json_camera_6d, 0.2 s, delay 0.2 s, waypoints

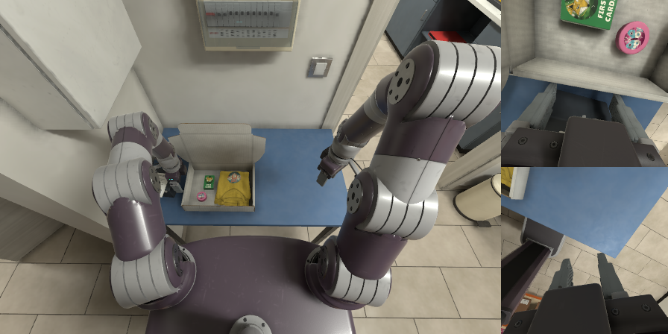R 253 35 714, 0 53 85, 80 -51 32, 40. L -314 64 966, 0 53 85, 0 85 -53, 84. Base. Head 0 58. Camera 912, 0 -53 -85
{"right": {"position": [0.253, 0.035, 0.714], "rotation": [-0.603, -0.677, 0.422, 0.798, -0.512, 0.318], "gripper": 0.040}, "left": {"position": [-0.314, 0.064, 0.966], "rotation": [1.000, -0.003, 0.004, 0.005, 0.847, -0.532], "gripper": 0.084}, "base": [0.000, 0.000, 0.000], "head": [0.000, 1.012]}

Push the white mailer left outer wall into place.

{"right": {"position": [0.253, 0.035, 0.714], "rotation": [-0.612, -0.673, 0.416, 0.791, -0.518, 0.326], "gripper": 0.040}, "left": {"position": [-0.311, 0.066, 0.968], "rotation": [1.000, -0.002, 0.005, 0.005, 0.848, -0.530], "gripper": 0.084}, "base": [0.001, 0.000, 0.000], "head": [0.000, 1.012]}
